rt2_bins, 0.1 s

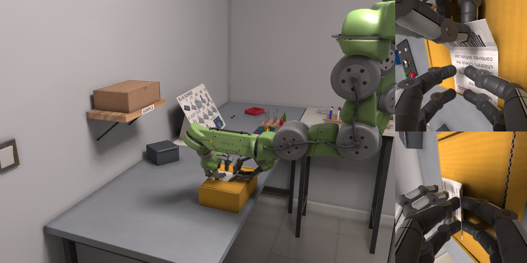R 458 64 965, 78 10 -61, -61 -6 -79, 0, tips 18 -6 146, 18 7 146, -18 6 147, -18 -6 147. L 531 70 956, 0 -67 -74, 4 74 -67, 9, tips 19 11 145, 18 -14 146, -18 -14 146, -18 11 145. Base. Camera -42 1178 1525, 49 -81 -31, -86 -51 -2

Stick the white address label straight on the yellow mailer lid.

0 129 127 128 128 127 128 255 128 126 128 128 129 128 128 130 128 128 127 128 128 128 128 128 128 128 215 128 129 128 128 128 128 128 128 128 128 128 128 128 128 128
